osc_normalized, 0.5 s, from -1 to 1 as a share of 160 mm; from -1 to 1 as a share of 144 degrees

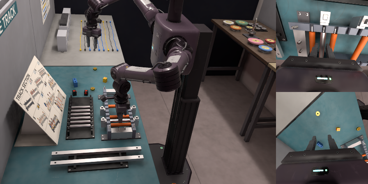R 474 -313 219, 0 0 -100, -86 50 0, 40. L 348 260 54, 0 0 -100, 0 -100 0, 26. Base. Camera 499 1299 898, -18 -82 -53, -98 17 8

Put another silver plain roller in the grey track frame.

[-0.002, -0.001, 0.001, 0.000, 0.000, 0.000, 0.27, 0.003, -0.004, 0.021, 0.000, 0.000, 0.000, 0.60, 0.000, 0.000, 0.000]
